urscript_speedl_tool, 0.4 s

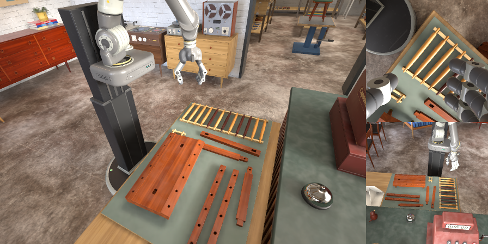R 21 469 925, 1 100 0, 99 -1 17, 73, tips 0 -56 176, 30 40 178, 0 40 178, -30 40 178. Base. Camera 1500, -3 64 77, 100 5 0

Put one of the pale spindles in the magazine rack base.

speedl(in_tool([0.006, -0.047, 0.171, 0.00, 0.00, 0.71]), a=5)
rq_move(191)
set_thumb([0.000, 0.033, 0.000])
set_index([0.000, -0.035, 0.000])
set_middle([0.000, -0.035, 0.000])
set_ring([0.000, -0.035, 0.000])
set_base([0.000, 0.000, 0.000])
